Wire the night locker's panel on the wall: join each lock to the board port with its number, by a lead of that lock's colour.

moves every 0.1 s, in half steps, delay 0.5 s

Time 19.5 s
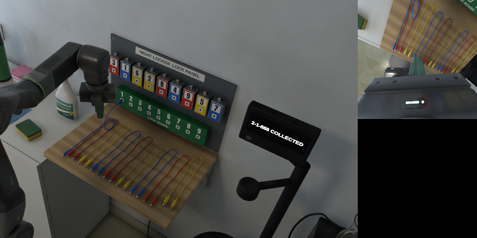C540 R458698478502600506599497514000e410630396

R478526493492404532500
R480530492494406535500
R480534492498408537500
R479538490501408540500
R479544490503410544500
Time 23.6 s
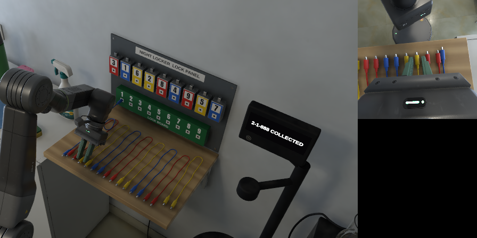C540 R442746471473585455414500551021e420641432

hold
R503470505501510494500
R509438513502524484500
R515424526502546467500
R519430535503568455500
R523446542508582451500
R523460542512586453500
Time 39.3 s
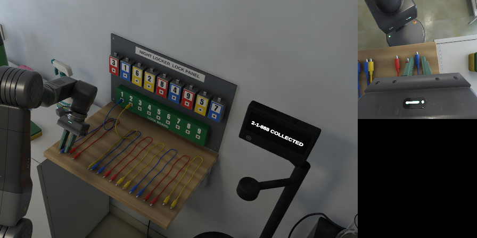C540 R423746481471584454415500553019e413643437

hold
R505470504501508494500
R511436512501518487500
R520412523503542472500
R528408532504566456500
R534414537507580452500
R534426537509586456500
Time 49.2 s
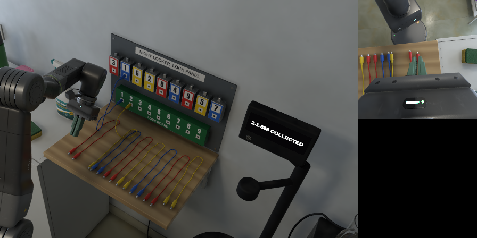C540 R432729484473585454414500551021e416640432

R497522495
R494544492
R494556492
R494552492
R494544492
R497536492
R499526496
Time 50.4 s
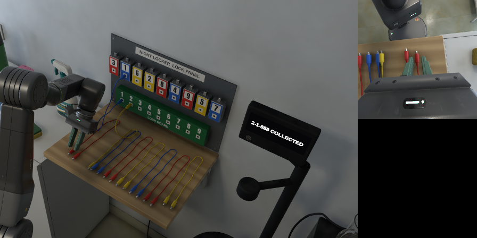C540 R431744482473585455414500552021e416643437

hold
hold
hold
R501502497
hold
hold
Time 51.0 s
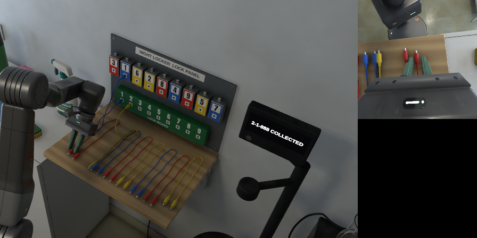C540 R431746482473585455415500552021e416644438

hold
R506468501501506494500
R513430508501516487500
R520396516503538476500
R529384522504560466500
R538384525507578459500
R542394527510588457500
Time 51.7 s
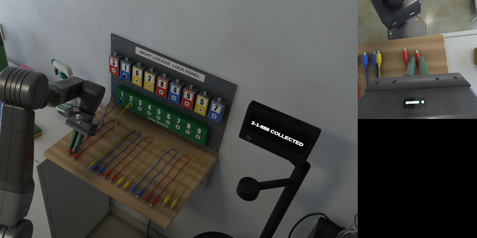C540 R431746482472585455415500553010e416643437

R546408529511594459500
R549422530514596464500
R550440532518596469500
R550454532520596472500
R552470530522598478500
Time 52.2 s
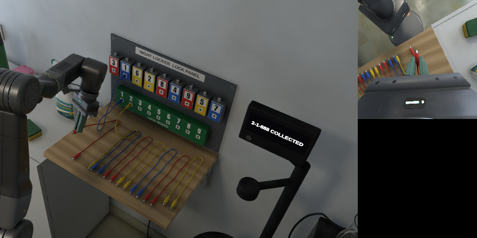C540 R437721487478592469446515583010e415637424

R553482532528600484500
R554496534531598489500
R556510537533598492500
R557526542536596500500
R558540543541594504500
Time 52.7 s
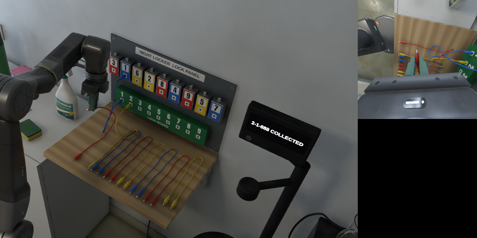C540 R452701496495600498542504591010e414633414

R561560548543592507500
R560576554544588512500
R558586558543576514500
R552586557535560513500
R537570545522534507500
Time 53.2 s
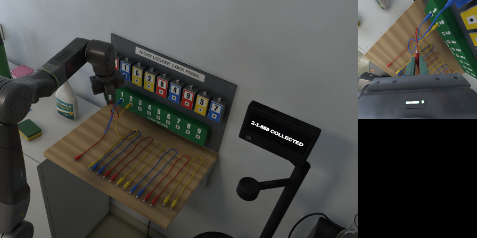C540 R465703505510597522594483530010e415633412

R524550532509512503500
R511526517
R504512507
hold
hold
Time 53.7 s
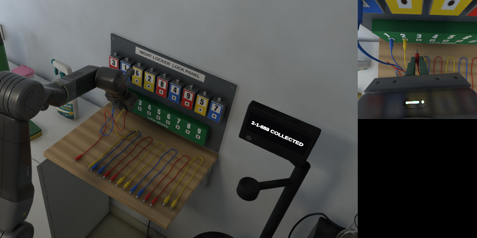C540 R481722520525586544589497455010e420637422

hold
hold
hold
R499498498
hold
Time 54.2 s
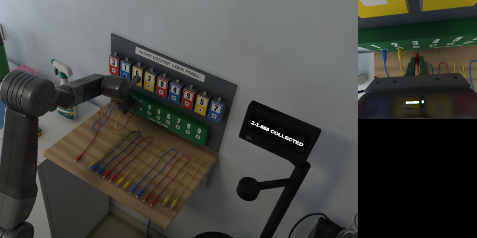C540 R485729525526585546586500450010e423640428

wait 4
R498496497
hold
hold
hold
R502500503502500499500
R506500508503500498500
R506498508
R506496508
R505498511
R506500513
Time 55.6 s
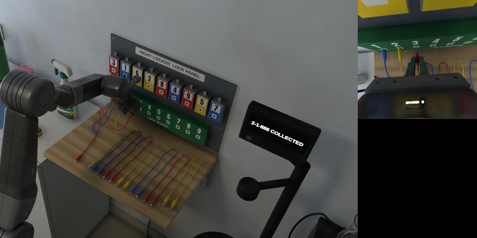C540 R484729525526585546587500450010e423640428

R508500516
R511500519
R512500521
R512500521
hold
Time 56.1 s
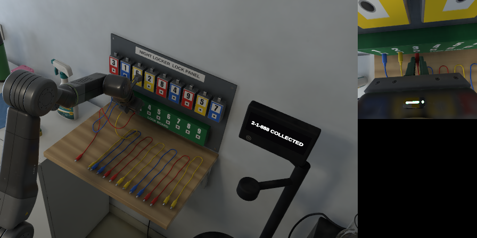C540 R486729527527584547587500450010e424641430

hold
hold
R504500507
R499500498505500497511
hold
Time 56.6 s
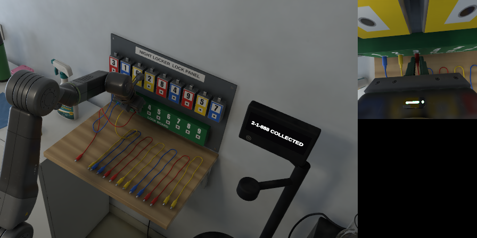C540 R487729529526585545586500450010e425642432

R499500498
hold
R497494495
R491476482500500500500
R482456466498500501500
R472434440492500503500
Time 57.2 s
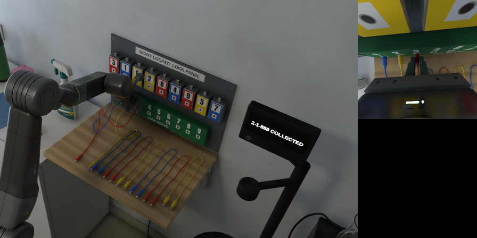C540 R487729529527584546586500450013e425641431

R463424416487502506500
R457422399484502508500
R457428392482502509479
R456434387481500511500
R455438386479500512500
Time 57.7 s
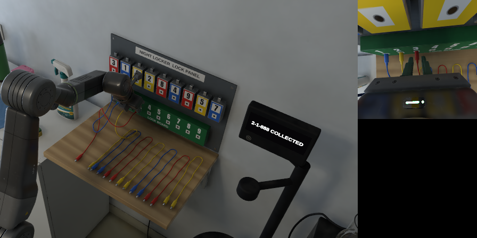C540 R485725526527584546586500450021e423639427

R457444392480500513500
R462452403480498513500
R471466428483498511500
R481476453488498508500
R492488477
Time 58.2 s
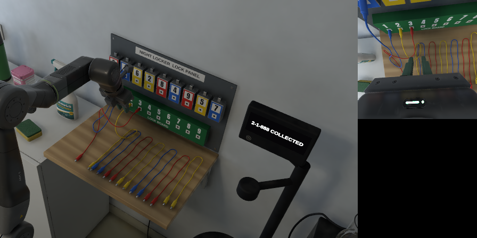C540 R475706500521592534586499449021e414631404

R497496492
R499500498
hold
hold
hold
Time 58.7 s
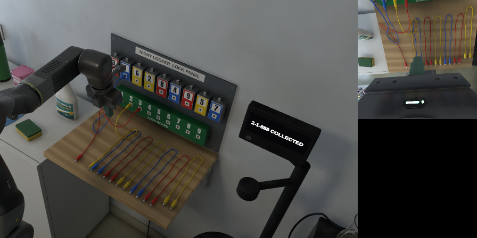C540 R466695478512597521587500450000e408629390

hold
R500502500
hold
R500500500
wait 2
R493504500493478500500
R487508499484452498500
R481512501478426500500
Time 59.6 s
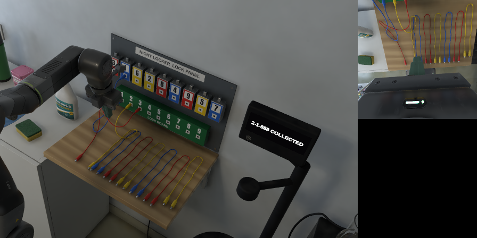C540 R466695477511597520587500450000e408629389

R476516499477410501500
R473520499477402506500
R470520498479400509500
R470520498482400512500
R469522497484400516500
R467524498486400519500
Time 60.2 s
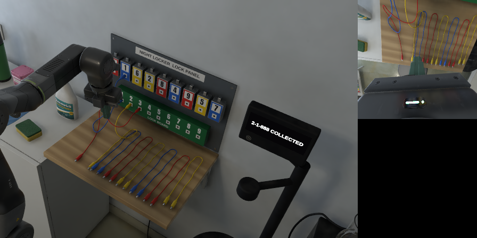C540 R464696477506599513598496480000e409629393

R468524499488402522500
R470526498491402526500
R470528498491402530500
R469532497493404533500
R470534498496406537500
